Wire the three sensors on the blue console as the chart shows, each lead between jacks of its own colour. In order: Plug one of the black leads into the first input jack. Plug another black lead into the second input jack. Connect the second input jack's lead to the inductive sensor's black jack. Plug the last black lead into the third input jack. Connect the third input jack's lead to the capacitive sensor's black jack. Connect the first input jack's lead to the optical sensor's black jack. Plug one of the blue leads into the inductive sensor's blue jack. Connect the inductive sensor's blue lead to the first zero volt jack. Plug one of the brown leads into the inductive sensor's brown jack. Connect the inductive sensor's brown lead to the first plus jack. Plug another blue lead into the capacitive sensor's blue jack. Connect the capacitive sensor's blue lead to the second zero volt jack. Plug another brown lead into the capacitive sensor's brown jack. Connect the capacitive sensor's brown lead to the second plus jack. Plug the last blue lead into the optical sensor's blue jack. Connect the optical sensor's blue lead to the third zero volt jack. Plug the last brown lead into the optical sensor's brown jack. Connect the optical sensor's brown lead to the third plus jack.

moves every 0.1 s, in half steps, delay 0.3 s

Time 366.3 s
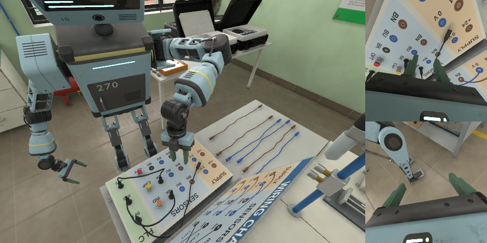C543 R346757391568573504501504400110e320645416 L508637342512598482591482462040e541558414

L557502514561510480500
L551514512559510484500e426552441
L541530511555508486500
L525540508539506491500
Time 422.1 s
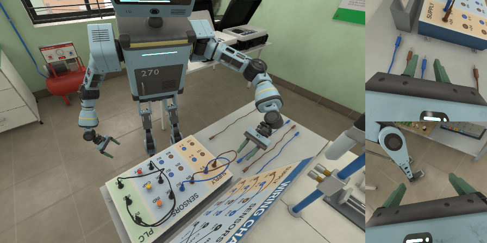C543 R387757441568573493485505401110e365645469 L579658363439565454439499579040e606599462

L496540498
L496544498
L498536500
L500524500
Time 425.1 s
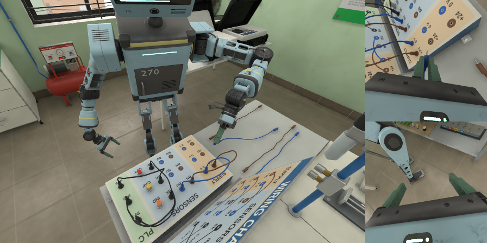C543 R387757441568573493485504401110e365645469 L545642369465574443519566573011e608584462

L441498466484536449500e442476424
L437498464486538447500e434474425
L435498463490538447500e424472423
L429498463492536448500e414468424
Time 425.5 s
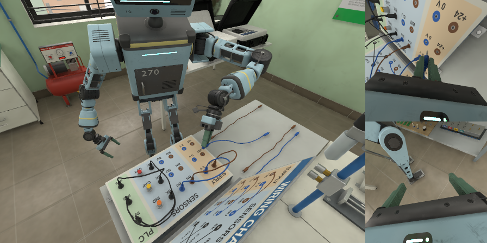C543 R387757441568573493485505401110e365645470 L531641363478576439560560553011e600581446

L425498461494536448500e400466427
L420498454494536448500e389470432
L422502446497530458500e390484444
L426510441500522470500e395500456
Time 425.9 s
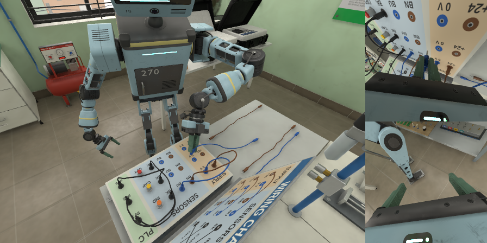C543 R387757441568573493485505401110e365645469 L515641354493577437593528524011e577573425

L452516445499510484500e424514471
L481520457e461520487
L498516476
hold
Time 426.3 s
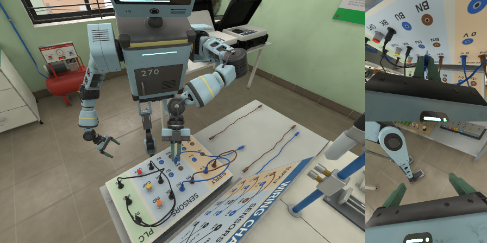C543 R387757441568573493485505401110e365645469 L500642343502577436600502505011e559571417

hold
hold
hold
L500508500
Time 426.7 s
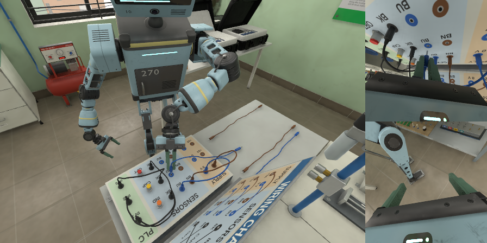C543 R387757441568573493485504401110e365645469 L497644337503576436600500504011e554574415

L500514500
L500516500
L500516500
L500516502
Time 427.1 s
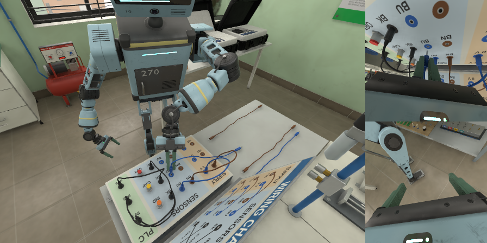C543 R387757441568573493485504401110e365645469 L497646338503577436600500504011e554575415

L500514502
L500508500
hold
hold
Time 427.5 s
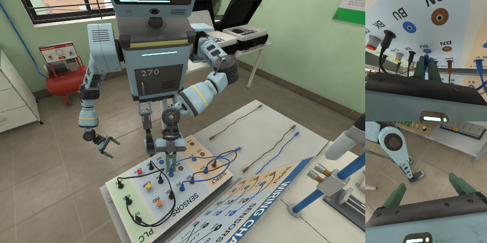C543 R387757441568573493485505401110e365645469 L497649338503576436600500504011e553577415

L500512500498502500500
L500522502496502500500
L500532502
L500532500
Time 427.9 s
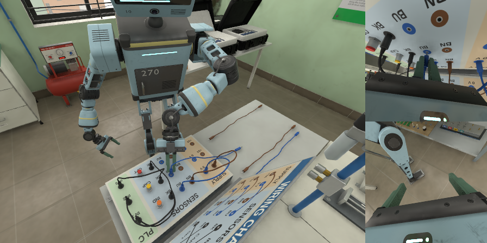C543 R387757441568573493485504401110e365645469 L497650338503576435600500504011e554578415

L500532500e492512499
hold
L500512502
L500502502
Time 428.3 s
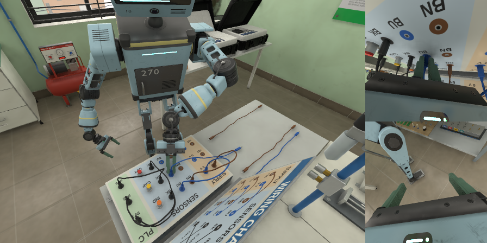C543 R387757441568573493485504401110e365645469 L497652338502574433600500504011e554580415

L500500502
hold
hold
L500500502502500500517
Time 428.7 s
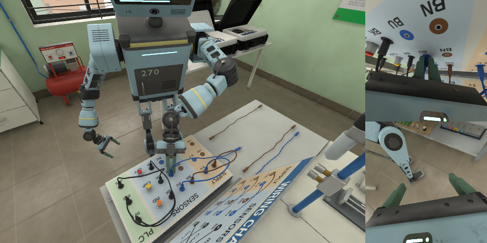C543 R387757441568573493485505401110e365645469 L497652338502575434600500503011e553579415

hold
hold
hold
L500496502
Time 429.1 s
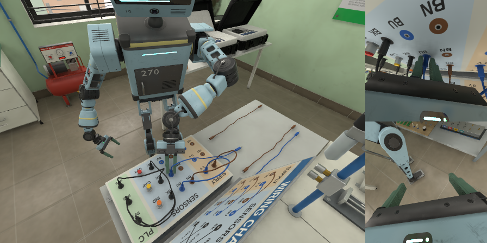C543 R387757441568573493485504401110e365645469 L497652338502575434600500503024e553579415

L501482516
L507466536500500498500
L532458558507502489500e539448513
L562460576517508479512e548432521
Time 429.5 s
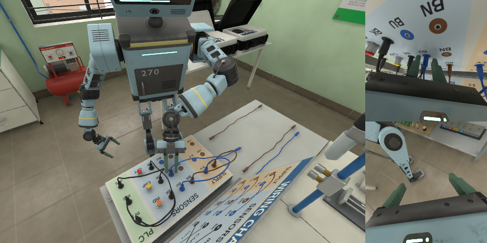C543 R387757441568573493485505401110e365645469 L497651338502575434600500503028e554579415

L586470586530514466500e548428527
L601482587539518457500e542434529
L602488583545522455500e534444528
L596488579549524456500e524450524
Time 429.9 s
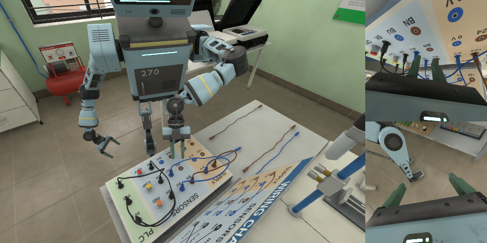C543 R387756441568573493485504401110e365645469 L506643352508580440599489499035e562569418

L592488576551524460500e520458523
L591490570554524464500e517472519
L595494561558526468500e515482515
L600502551560526472500
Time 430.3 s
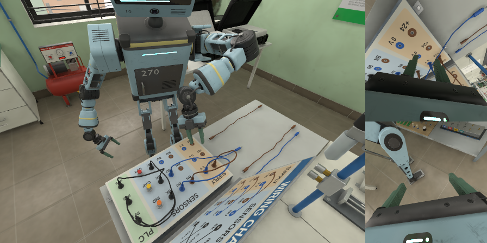C543 R387757441568573493485505401110e365645469 L530640372531590469587460471040e571554425

L605510533560524476500e518524503
L609518516561524480500e520548497
L615528504563524483500e507556487
L616534494561522486500
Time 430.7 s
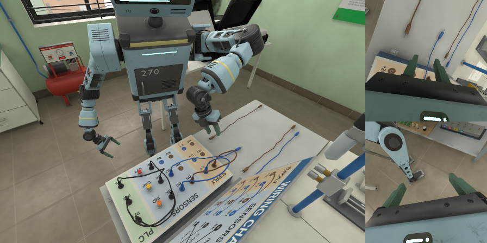C543 R387757441568573493485504401110e365645469 L548639382545589495571461442040e574552428

L600552491555518490500e488578479
L578566494546512495500e482590477
L544566497528508496500
L516552497510504497500
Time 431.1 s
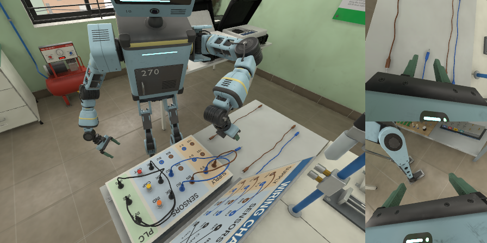C543 R387757441568573493485504401110e365645469 L573646382557578526556486418040e576563426

L502532500
L500512500
hold
hold
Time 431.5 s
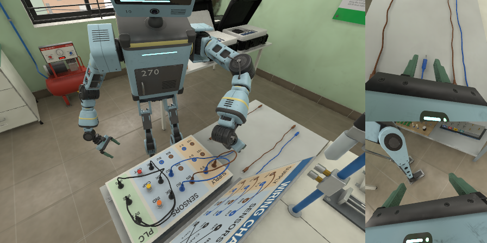C543 R387757441568573493485505401110e365645469 L581659382560571537552501415040e572578422

hold
L500518498500504500486
L502536498500506500500e500534502
L502542498e498540502
L502534498
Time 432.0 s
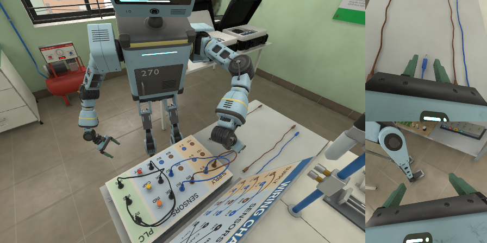C543 R387757441568573493485504401110e365645469 L581659381560571537552500415040e572579422

L498522500
L498512502
L500506500500502500500
hold
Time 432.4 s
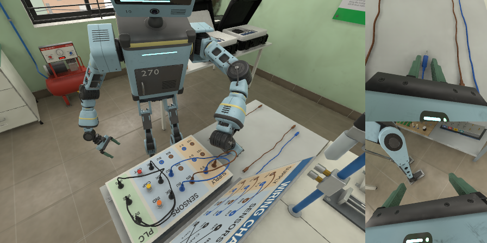C543 R387757441568573493485504401110e365645469 L581667381561571535550500413026e571587422

hold
L500506500500500502474
hold
hold
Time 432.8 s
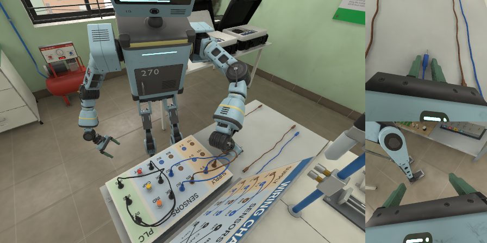C543 R387757441568573493485504401110e365645469 L581668381562570535549500413026e571587422

hold
hold
hold
hold
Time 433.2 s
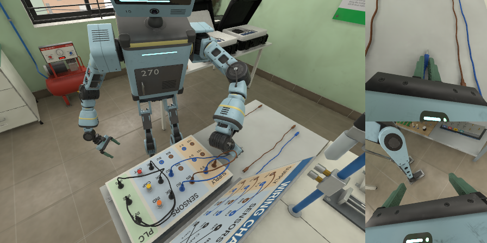C543 R387757441568573493485505401110e365645469 L581668380562571534549499413011e571587422

hold
L498482504
L496456504498498502500
L484432499478494502500
L464432499458490505500
L450442500447486510500e551432536
L440456500441482514500e545446537
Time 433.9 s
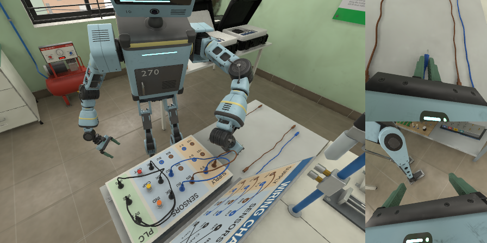C543 R387757440568573493485504401110e365645469 L580661381561572533550497414011e573583423

L436468499439480518500e543464537
L436476497441480522500e539480535
L435480495444478526500e537492533
L435480489444478530500e530496530
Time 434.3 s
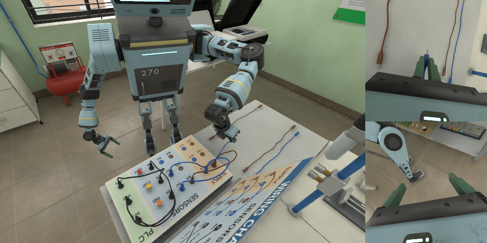C543 R387757441568573493485504401110e365645469 L567649381551586502562465430011e585568432

L435486485446478534500
L430484479447478538500
L432488475453478542500
L432486469453478544500
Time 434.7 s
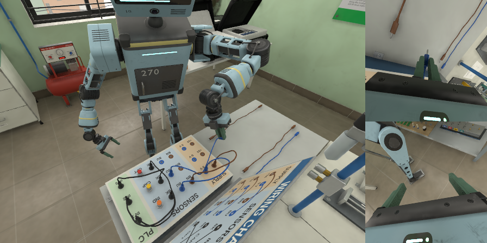C543 R387757441568573493485504401110e365645469 L554645379535590474578456455011e591567437

L427490463455480545500e508540505
L423492455459484547500e498550496
L422498446467488542500e485552483
L427506439476490534500e472548472
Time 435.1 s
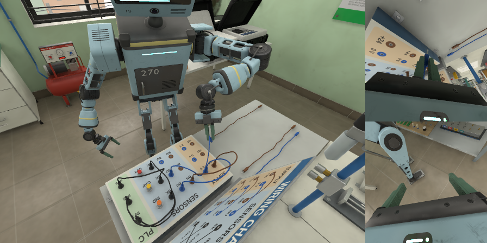C543 R387757441568573493485504401110e365645469 L539642373514583447595473483011e595573440

L450514441485494519500e468536470
L476520452e472520476
L494516474
hold
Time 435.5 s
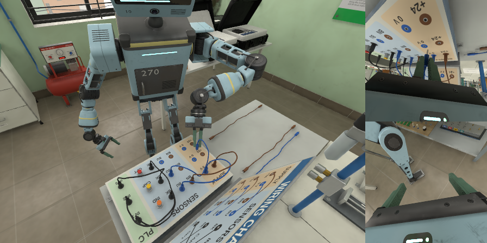C543 R387757441568573493485505401110e365645469 L522642360497571430600500495011e590585435

L502502500
hold
hold
L502512498
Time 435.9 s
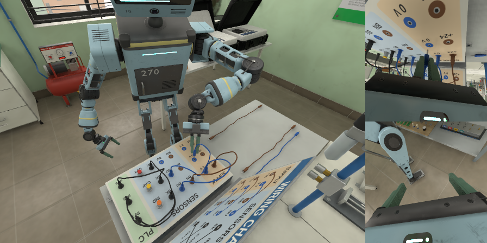C543 R387757441568573493485504401110e365645469 L522644357497570429600500495011e588586434

L504524498
L502526500
L500516500
L500508500
hold
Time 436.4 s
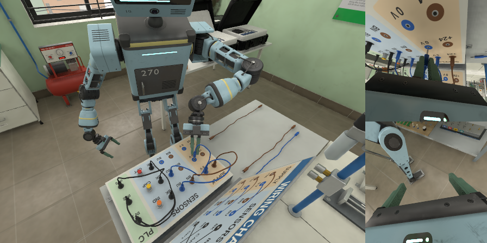C543 R387757441568573493485505401110e365645469 L522648356497571429600500495011e588588434

hold
L500512500502500500500
L500522500504500500500
L500532500
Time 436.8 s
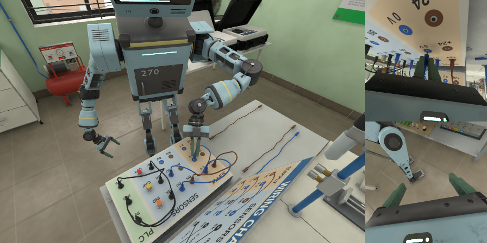C543 R387757441568573493485504401110e365645469 L522649356497570429600500495011e587589434

L500532500
L500532500
hold
L502512500
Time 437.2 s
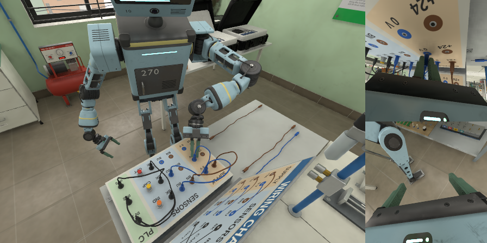C543 R387757441568573493485504401110e365645469 L522651356497570429600499495011e587590434

L502502500e500488496
L500500500
hold
hold
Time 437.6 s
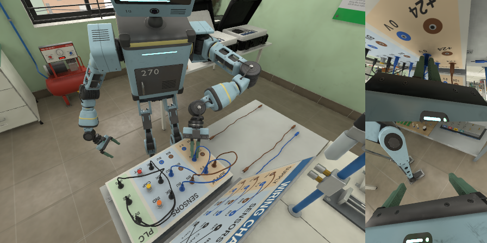C543 R387757441568573493485505401110e365645469 L522652356497570429600500495011e587591434

hold
L500500500502500500517
hold
hold
hold
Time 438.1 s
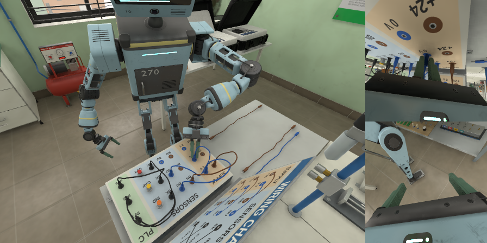C543 R387757441568573493485504401110e365645469 L522652356497571430600500495011e587590433

L503490510
L504474526
L513460543501494508500
L528454558502484522500
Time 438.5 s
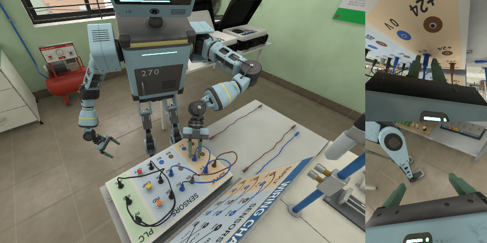C543 R387757441568573493485504401110e365645469 L522652356497572430600500495028e587590433

L545458561503476536512e563492572
L552468554505468548500e562498582
L553476544508462554500e556506586
L556484532510460555500e548510585
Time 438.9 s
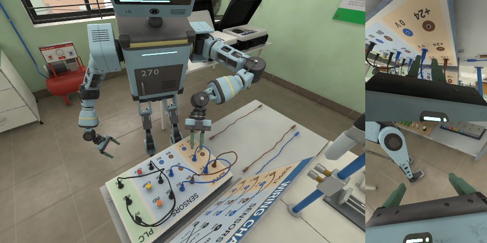C543 R387757441568573493485504401110e365645469 L527643367494572431599511503028e597587444

L557492516510460555500e538506575
L558498500512460555500
L555502488514462553500
L553508480516462553500
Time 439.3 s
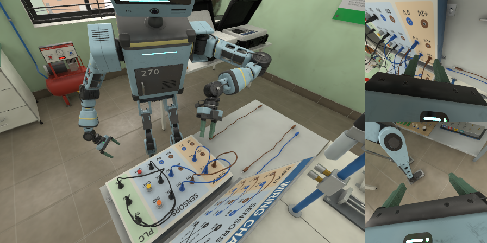C543 R387757441568573493485505401110e365645469 L539638375485572432583547531040e608588462

L548508474518462553500
L546510471518462551500
L546512469520462551500
L546512469522462551500
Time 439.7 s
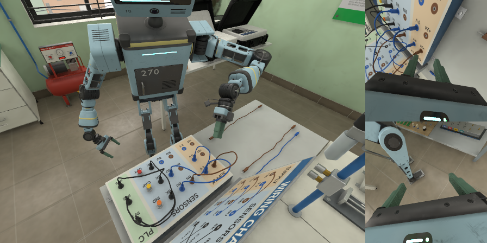C543 R387757441568573493485504401110e365645469 L549638373476571434551567554040e611589469

L544510469522462551500
L544512469524462550500e495506488
L548512466526464550500
L548510464528464548500
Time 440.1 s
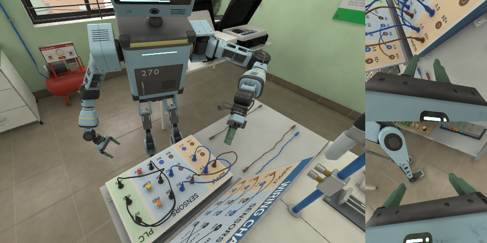C543 R387757441568573493485504401110e365645469 L559641366467570437504568573040e611591470

L552516466530464548500
L554522464530464548500
L550532466529466546500
L542546471529468542500
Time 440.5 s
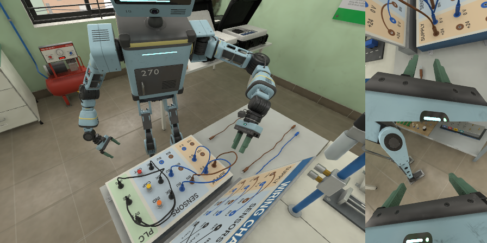C543 R387757441568573493485504401110e365645469 L570643359458568440460546579040e609594467

L532556478524476530500
L515556489511488515500
L504542498
L500520502500498500500
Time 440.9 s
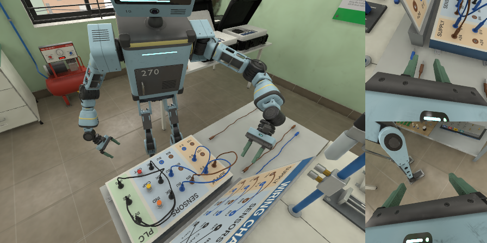C543 R387757441568573493485505401110e365645469 L580650352449565443431508571040e604600459

hold
hold
hold
L500518502500500498487
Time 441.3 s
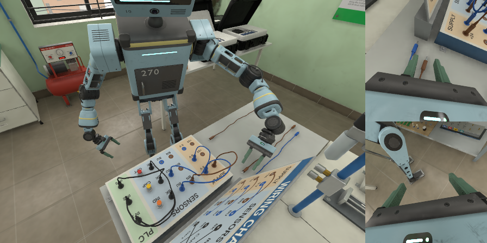C543 R387757441568573493485504401110e365645469 L582659350448564444426499568040e600605456

L500536502500498498500
L498542502
L500534500
L500520500
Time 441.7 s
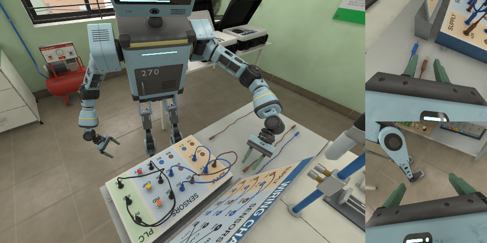C543 R387757441568573493485504401110e365645469 L582660351448564444426500568040e600605456

L500512500
hold
hold
hold
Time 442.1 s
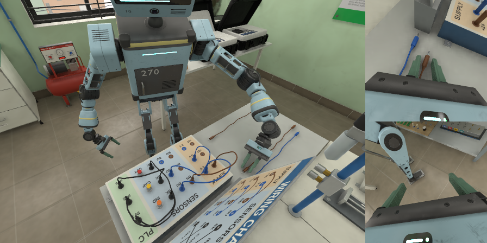C543 R387757441568573493485504401110e365645469 L582667351449564443426500567027e598609455

L500506500502500500473
hold
hold
hold
hold
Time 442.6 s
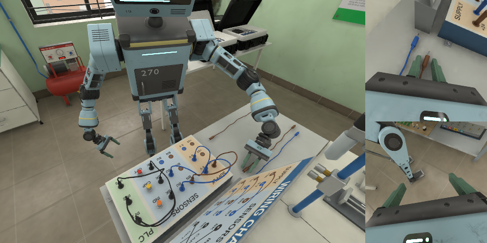C543 R387757441568573493485504401110e365645469 L582667351449564443426500567025e598609455

hold
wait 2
L494484502e510484503
L492458505500502498500e521468513
L483428513489510485500
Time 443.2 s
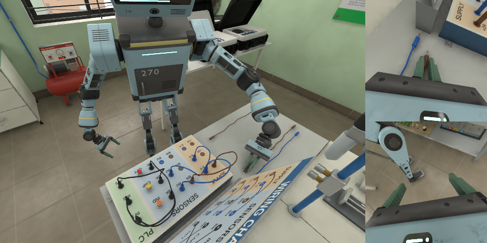C543 R387757441568573493485504401110e365645469 L583667350449564443425500567011e598609455

L466424529482520469500
L447438542477526460500
L437458549475530454500
L434472553476534450500
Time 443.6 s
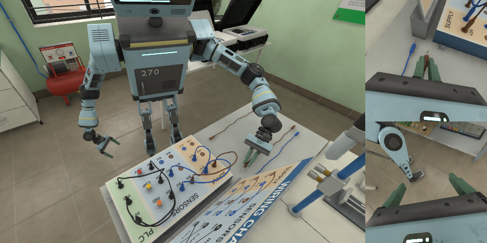C543 R387757441568573493485504401110e365645469 L578655354453566442431514571011e605600461

L437476549478534451500
L439480547480534449500
L443482544480536449500
L441484538482536447500
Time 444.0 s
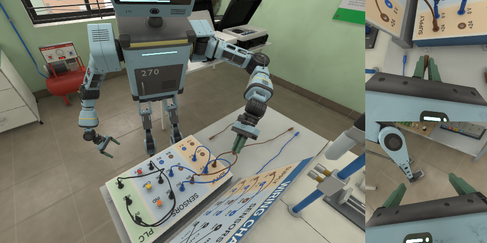C543 R387757441568573493485504401110e365645469 L565647365464571439461548579011e610592469

L440484530486536447500e494488478
L437486519488536449500e487488459
L434488509488536447500e480490443
L434494497490536447500e469492428
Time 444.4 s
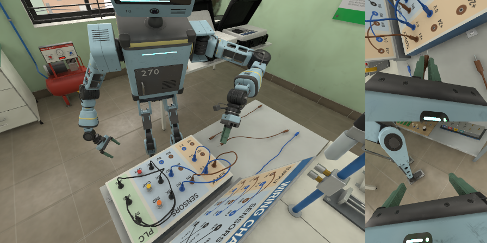C543 R387757441568573493485504401110e365645469 L553644373475574437499565576011e611590470

L433494487492538446500e458488417
L432496479496538448500e447482410
L432498473498536448500e437478406
L430496469498536446500e425472405
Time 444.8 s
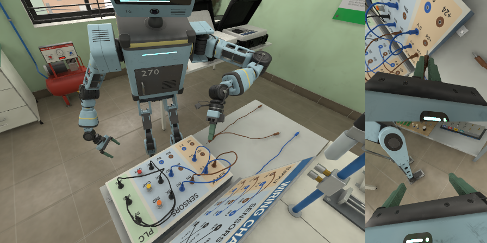C543 R387756441568573493485504401110e365645469 L537642373489576436551560562011e604587454

L425498465500538446500e413468406
L425498455504538448500e401466413
L426496445506536449500e394468421
L435500429505530460500e397478435
